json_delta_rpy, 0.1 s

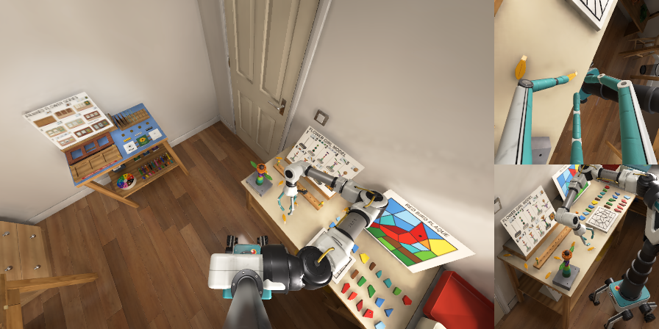R 314 -253 112, -50 -3 -87, -56 78 29, 37, tips 0 -25 200, 21 13 199, -22 13 199. Base. Camera 51 -8 1155, 49 1 -87, 2 -100 0

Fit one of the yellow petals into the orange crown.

{"arm": {"position": {"x": -2.4, "y": -1.7, "z": -12.1}, "rotation": {"roll": -0.7, "pitch": 0.9, "yaw": -1.0}}}
